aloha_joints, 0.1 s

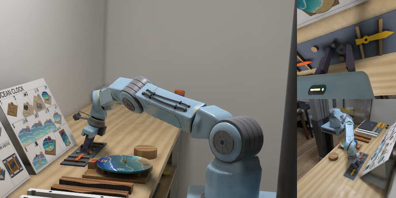R joints 36 77 -37 39 32 74 101, 604 -523 20, 27 -3 -96, -11 -99 0, 37. Torso joints 506. Base. Camera 118 1311 534, 14 -98 -17, -99 -15 5
[0.631, 1.348, -0.653, 0.675, 0.559, 1.297, 1.756, 0.51, 0.506, 0.000, 0.000, 0.000]

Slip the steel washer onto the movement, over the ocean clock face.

[0.630, 1.348, -0.653, 0.675, 0.559, 1.297, 1.756, 0.40, 0.506, 0.000, 0.000, 0.000]
